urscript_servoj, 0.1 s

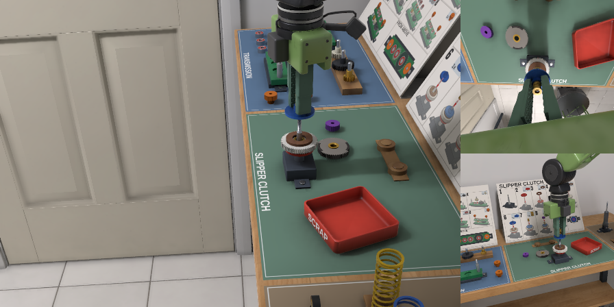R joints -7 43 85 0 52 -163, 950 116 110, 0 0 -100, -17 -99 0, 17. Torso joints 568. Camera 512 -548 534, 36 77 -53, 89 -46 -6
servoj([-0.1298, 0.7563, 1.4786, 0.0000, 0.9070, -2.8434])
rq_move(214)
set_torso([0.568])

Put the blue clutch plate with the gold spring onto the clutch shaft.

servoj([-0.1297, 0.7732, 1.4911, 0.0000, 0.8780, -2.8434])
rq_move(237)
